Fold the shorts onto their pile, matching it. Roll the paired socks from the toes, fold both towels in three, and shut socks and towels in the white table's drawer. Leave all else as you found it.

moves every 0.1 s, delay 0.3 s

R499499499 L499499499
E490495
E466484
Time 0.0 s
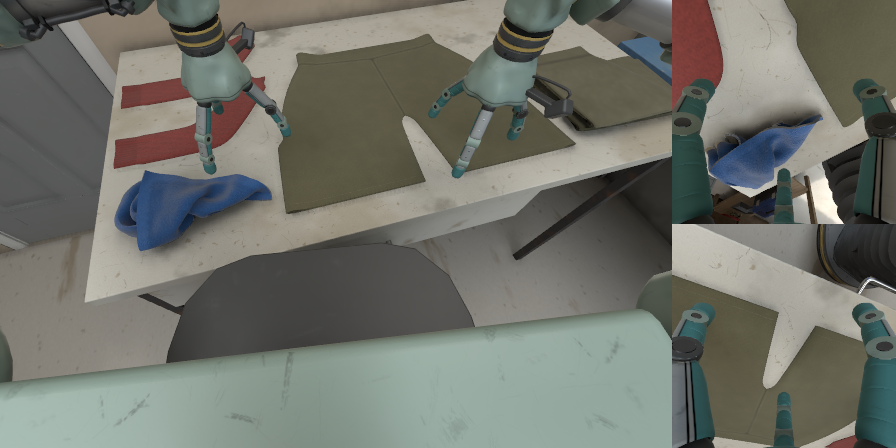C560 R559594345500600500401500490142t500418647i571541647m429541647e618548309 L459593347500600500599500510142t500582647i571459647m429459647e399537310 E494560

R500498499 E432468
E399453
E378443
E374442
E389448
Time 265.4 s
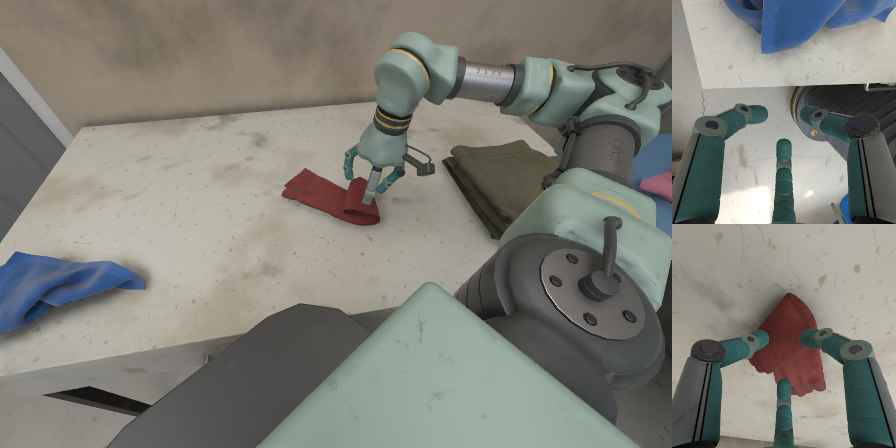C550 R519606361487599503405488473056t500473647i525515647m454526647e596553343 L368594271519597517573475563040t500528646i524486647m476486646e367540192 E458550

Ri510506499
hold
hold
hold
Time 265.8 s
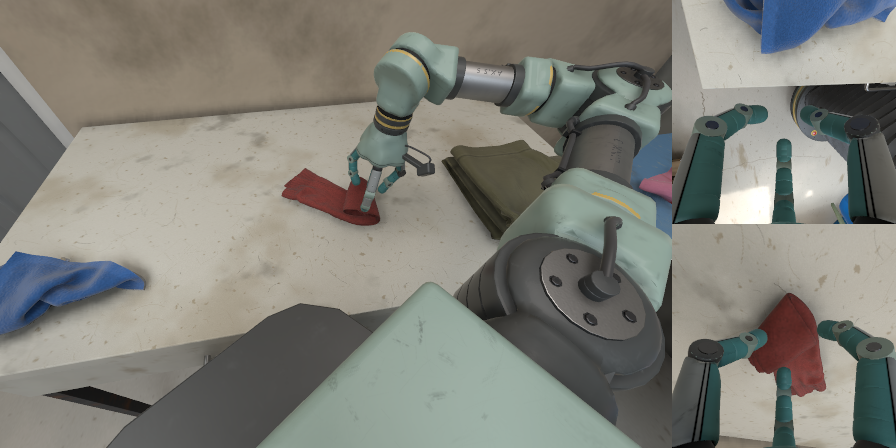C550 R519606361487599503405488473057t500471647i542525648m471516647e596553343 L368594271519597517573475563040t500528646i524486647m476486646e367540192 E458550

R502501501501497502500
R504503503501493503500
R506507505501489504500
R507509506501487504500
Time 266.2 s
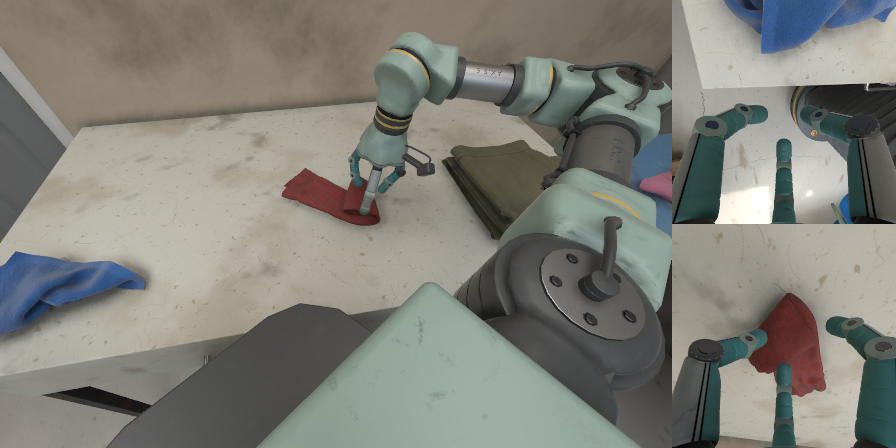C550 R519606361486599503405488472059t500471647i548528647m475514647e596553343 L368594271519597517573475563040t500528646i524486647m476486646e367540192 E458550

R506511506501486505500
R505511506501487505500
R503513504501490505500
R502513502501494504500
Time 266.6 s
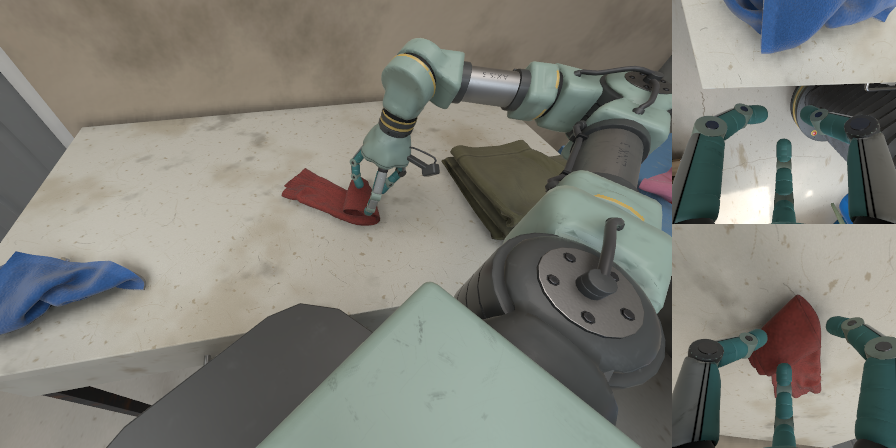C550 R521608363482598502409485462059t500471647i548528647m475514647e598554341 L368594271519597517573475563040t500528646i524486647m476486646e367540192 E458550

R500515501501496504500
R500515500500497504500
R500514500
R500511499500499503500
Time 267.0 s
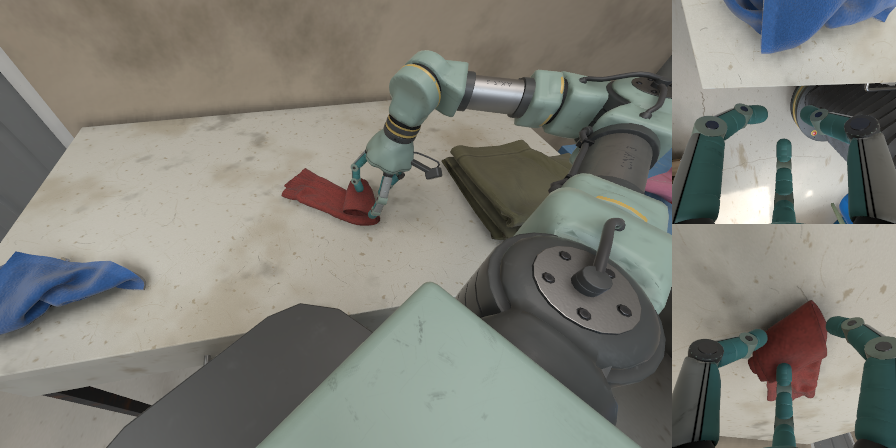C550 R521613364477597501414480452059t500471647i548528647m475514647e601555339 L368594271519597517573475563040t500528646i524486647m476486646e367540192 E458550

R500507499
hold
hold
hold
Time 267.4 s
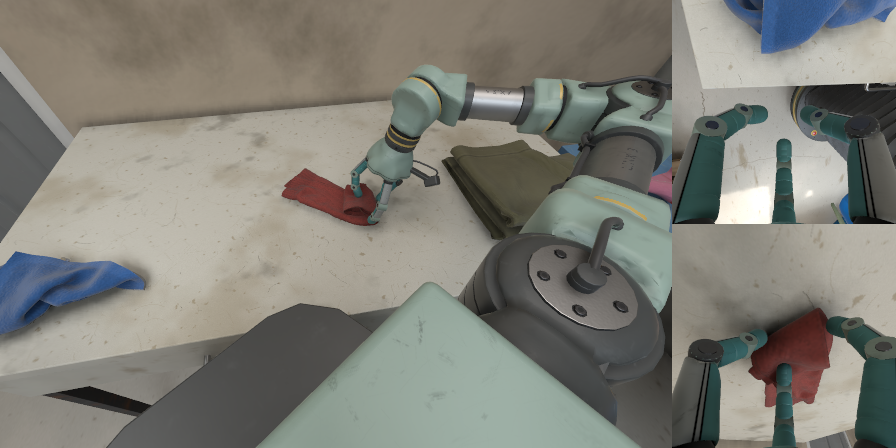C550 R521617365474597501416478451059t500471647i548528647m475514647e602555338 L368594271519597517573475563040t500528646i524486647m476486646e367540192 E458550

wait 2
Rt500502500m502499500
Rt500511502m507496502
Rt500513501m509494500
Rt500515498m511494498
Rt500519494m513492496
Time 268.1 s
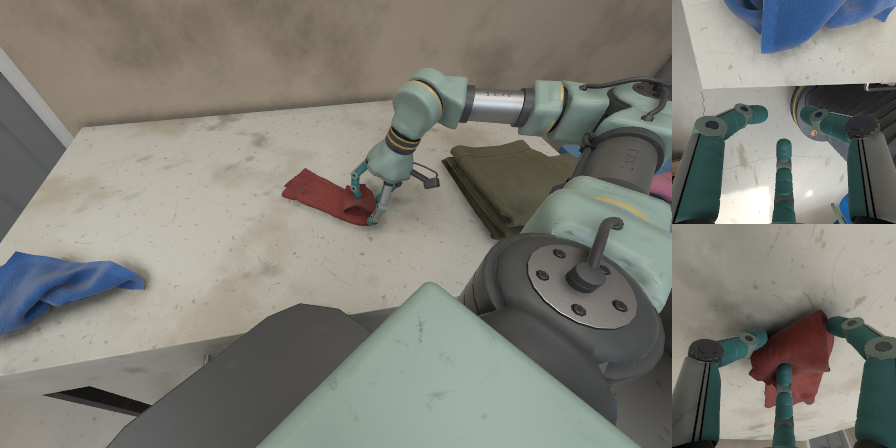C550 R521618365473596501416477451058t500473647i548528647m476514647e602556338 L368594271519597517573475563040t500528646i524486647m476486646e367540192 E458550

Rm512492496
Rm512492496
Rm512491495
hold
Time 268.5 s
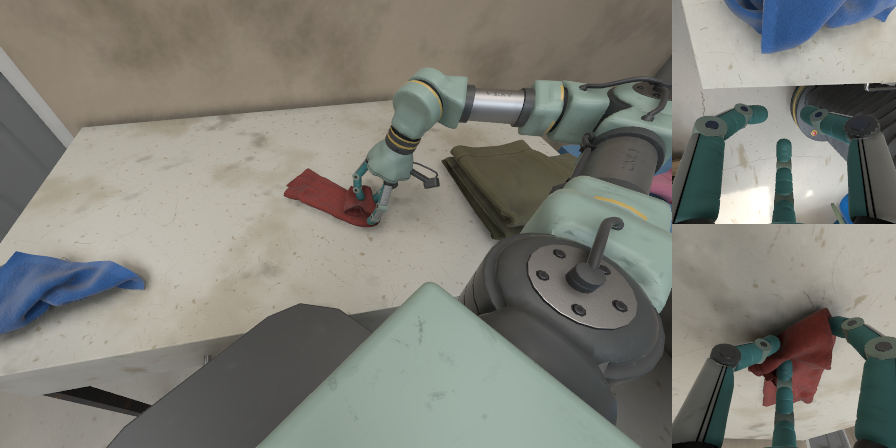C550 R521617365473596501416477451039t500492645i548528647m484511647e602556338 L368594271519597517573475563040t500528646i524486647m476486646e367540192 E458550

Rm512490494
hold
Rm512490494
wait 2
R500498499499500496500
R499495499499501492500
R497492499499502488500
R496489498499502484500m512490494
R494487498499503482500m512490494
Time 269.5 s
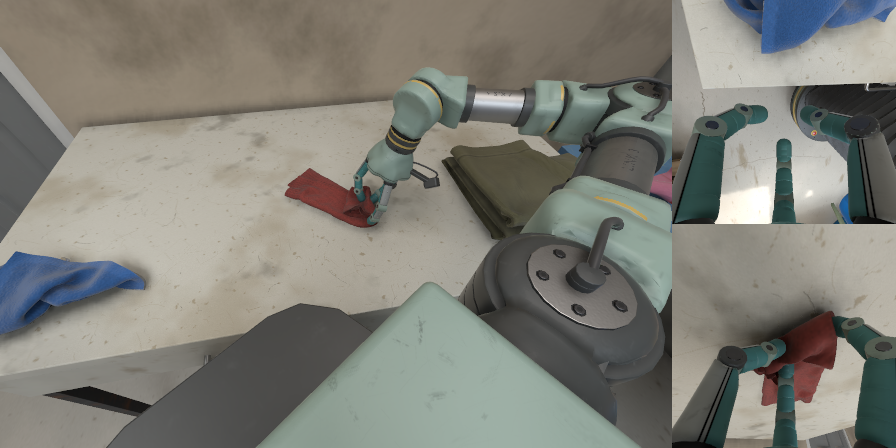C550 R521617365474597501416478451037t500493645i548528647m486511648e601556339 L368594271519597517573475563040t500528646i524486647m476486646e367540192 E458550

R494486499499503480500
R493487499499503479500e457490528
R493488499499503479500e455488527
R493489499499504480500e457487524
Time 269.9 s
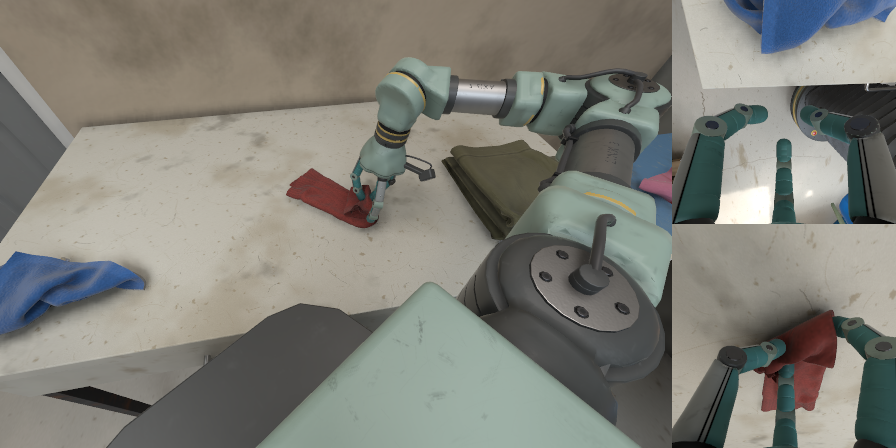C550 R520614364490600500412491453036t500493645i548528647m487511648e592555346 L368594271519597517573475563040t500528646i524486647m476486646e367540192 E458550

R493491499498505480500e456487522
R493493499497506480500
R492494500496506479500
R491494500496506479500
